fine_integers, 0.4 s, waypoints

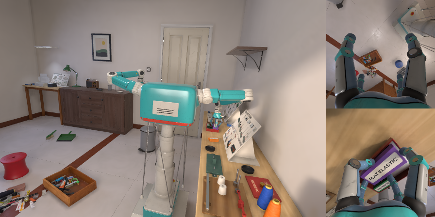R 330 -400 829, 0 2 -100, -1 100 2, 43, tips 0 -26 122, 59 0 123, 0 31 124, -55 0 123. L 349 382 1056, 0 0 -100, 0 -100 0, 126, tips 0 73 123, 73 0 123, 0 -73 123, -73 0 123. Base. Camera -1309 -267 1373, 94 23 -25, 25 -97 5
32995,-40007,82946,163,-31383,-263,4327,0,-2617,12229,5907,0,12316,0,3050,12374,-5477,0,12293,34926,38152,105615,31412,10,-21,12610,0,7273,12312,7280,0,12308,0,-7280,12308,-7279,0,12309,0,0,0

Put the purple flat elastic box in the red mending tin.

32696,-40393,82282,166,-31397,-254,2839,0,-1824,11930,5184,0,12410,0,2535,12261,-4667,0,12303,34937,38159,105608,31412,9,-10,12610,0,7273,12311,7281,0,12307,0,-7281,12308,-7280,0,12308,18,0,0
